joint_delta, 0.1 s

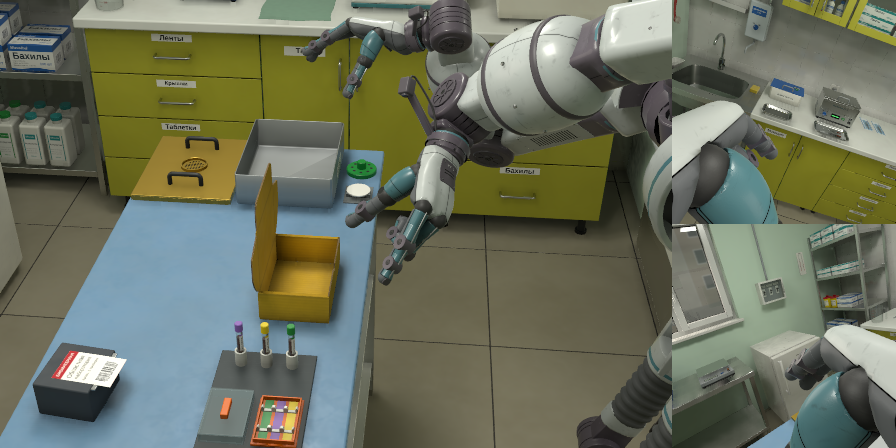R joints 59 34 -16 132 14 -102 89, 692 -233 470, 69 36 -63, 61 -76 23, 119, tips 21 -14 152, 30 130 154, 6 130 155. L joints 2 146 18 132 -99 87 13, 569 404 494, 70 29 -66, 38 -92 0, 85, tips 21 14 152, 22 -130 153, 8 -54 93. Torso joints 533. Base. Camera 511 1496 1247, 8 -83 -55, -100 -10 0

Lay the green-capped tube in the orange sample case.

R503500500501501498500500t500500500i500500500 L508490495499514486507500t500500500i500500500m500500501 T499 B500500500
